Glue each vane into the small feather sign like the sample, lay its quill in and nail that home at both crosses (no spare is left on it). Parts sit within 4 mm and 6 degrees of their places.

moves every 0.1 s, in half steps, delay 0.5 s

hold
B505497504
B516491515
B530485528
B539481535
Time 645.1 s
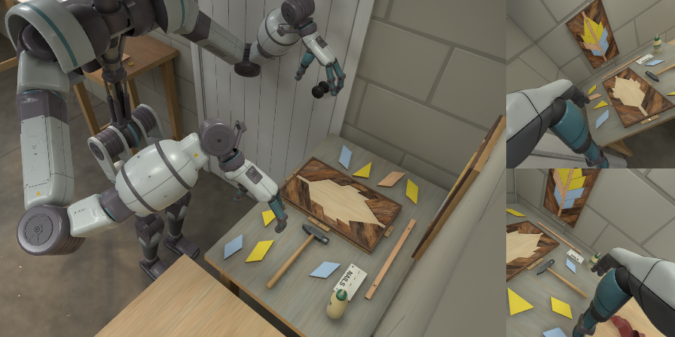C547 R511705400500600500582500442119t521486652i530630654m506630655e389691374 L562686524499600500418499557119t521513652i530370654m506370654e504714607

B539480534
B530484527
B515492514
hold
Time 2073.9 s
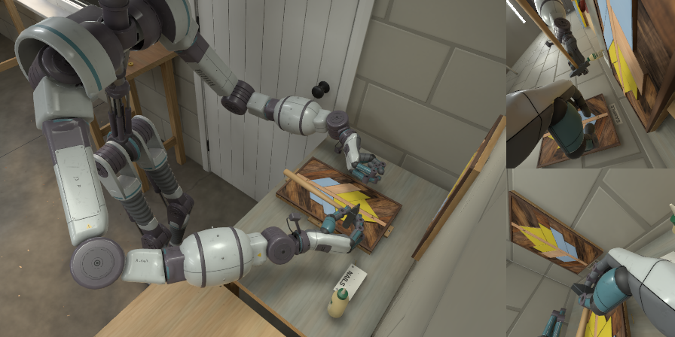C547 R581724409560509579578515439016t532537654i533573654m508574654e417701359 L617728449582513444554516583006t524461633i526423635m509446592e497734565

L508510400500508500500
Rt504538485i497483493m499482491 L508510406500508500500
L506508423501506502500
L504510451
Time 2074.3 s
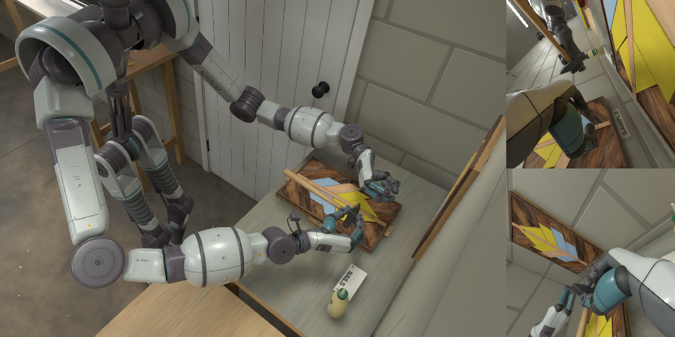C547 R581724410560509579578515439016t532537654i533573654m508574654e417701359 L621728427579512440559515580006t524461633i526423635m509446592e505729547

L501512477502502499500
L500508494
hold
hold
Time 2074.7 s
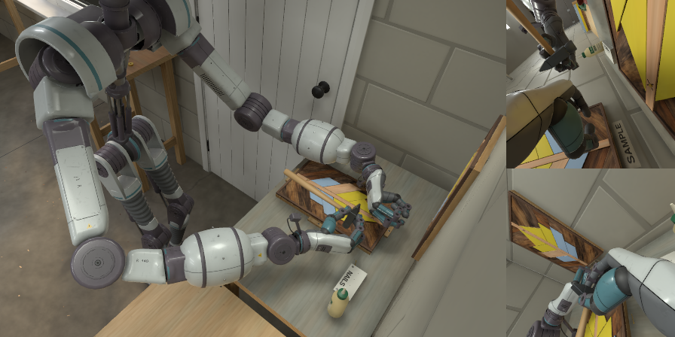C547 R581724409560509579578515439016t533537654i532573654m508573654e417701359 L623730407575512435563516576006t524461633i526423635m509446592e510723528

hold
hold
R494496500493498506500 L499484519500498500500e502506527
R487492500484498511500t502536485m500484492e504442463 L500472542500496500500e500514550
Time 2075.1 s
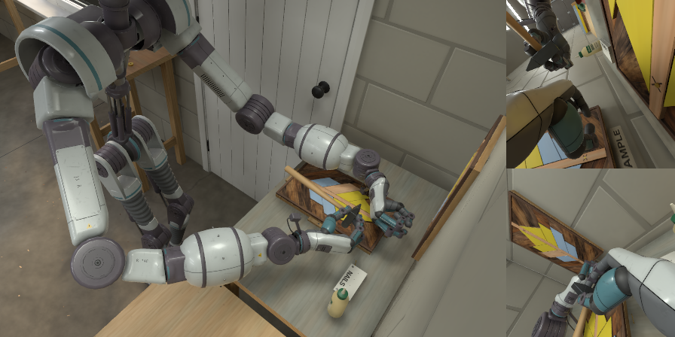C547 R581724410560509579578515439015t534537654i532573654m508573654e417701359 L623732404574512434564515575006t524461633i526423635m509446592e510721524

R481484499477496515500e507416452 L501476573500492500500e491522569
R477488501472494519500e510402451 L499490594498490501500e482528580
R477490499470494519500e515392454 L500498606498490501500
R479492498470496519500e521388458 L500496606500490500500
R477494499470496519500 L495498604500490500500
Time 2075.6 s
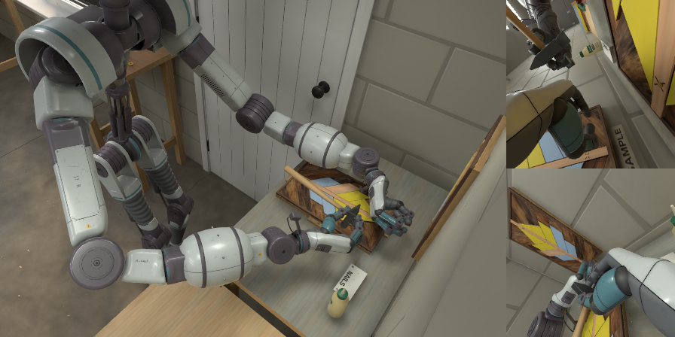C547 R580724409559515579578515439015t534537653i532573654m508573654e417696356 L623729408576513436563515577006t524461633i526423635m509446592e510722530

R474496497469494522500 L487500602499492498500
R475498499469494522500 L476500601498494499500
R477498499470494519500 L469502601498494499500
R477504501471494521500 L465506598500494500500
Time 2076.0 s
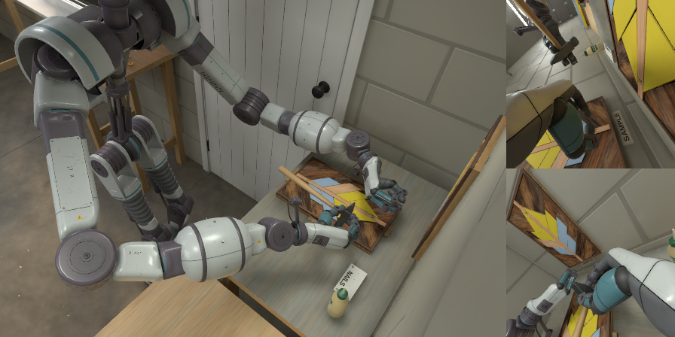C547 R575723409554538575578511438015t535537653i532573654m510573654e420677347 L623727429580513442556515581006t524461633i526423635m509446592e506728548

R479506500471494521500 L465506592500496500500
R480508502470494519500t500535486e532436503 L475508570
R478514502469494522500e533444505 L484518544500498500500
R480516502469494522500e534452509 L493512519
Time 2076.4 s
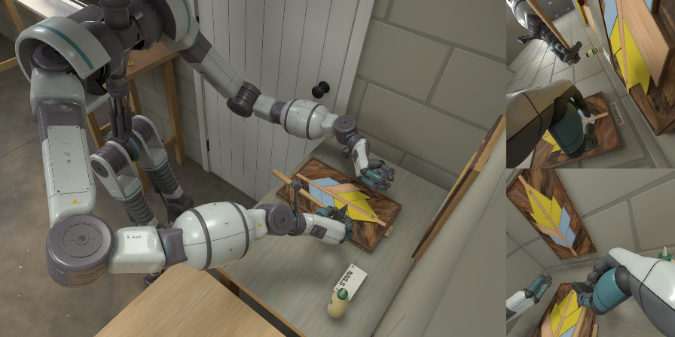C547 R569724408545561565579508439015t535537653i532573654m510572654e423659343 L618727451583513446552515584006t524461633i526423635m509446592e497733566

R482520501470494519500e537460512
R480520504470494519500e538464514
R478526504471496521500e542470517
R480528504470496519500e544474520
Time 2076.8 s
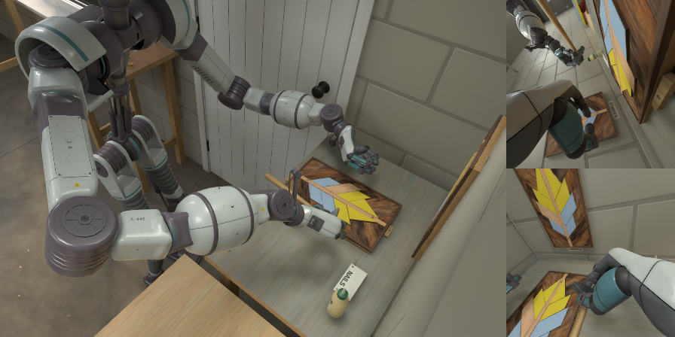C547 R564727407533580550580505440015t535537653i532573654m510572654e429646343 L612730467585513448550515585006t524461633i526423635m509446592e489736579

R480530504470494519500e546478522
R480530504470494519500t497535487i499483494m498487494e547482526
R480534504472496519500e547488526
R485524505477498515500e540490523
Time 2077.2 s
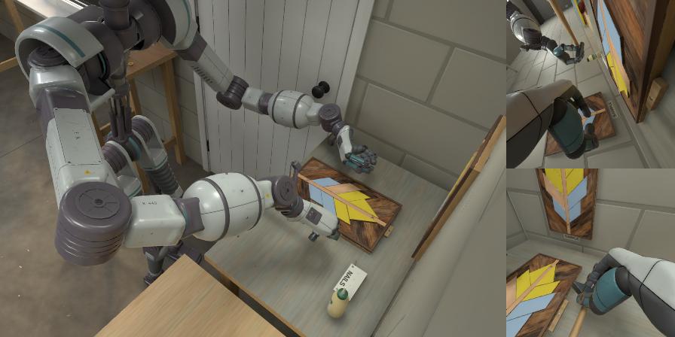C547 R558733407520593532581502442014t536537653i532573654m509571653e436640345 L612730467585513449550515586006t524461633i526423635m509446592e488736579

R488522503485498513500e530496518
R494528502492498507500t496533487i498485494m499489494e520508513
R498538501t496533488e514520511
R498544501501500502500t496532488m500490495e511526507
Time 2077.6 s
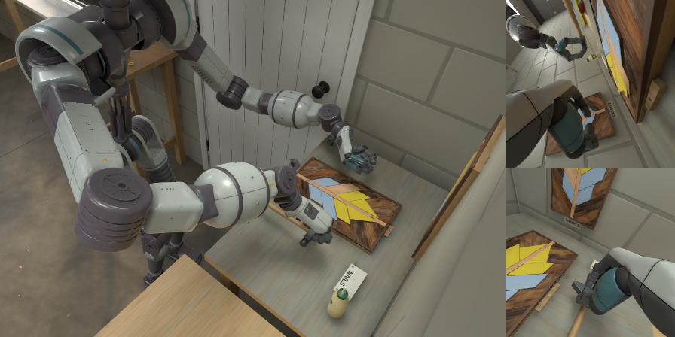C547 R554741406508599511583500444014t537537653i533573654m508571654e445636350 L612730467585513449550515586006t524461633i526423635m509446592e488736579

R500538500t496533488e508524506 L500500500
R500528500e506518505
R500516500e503510503
R500510500e502506501
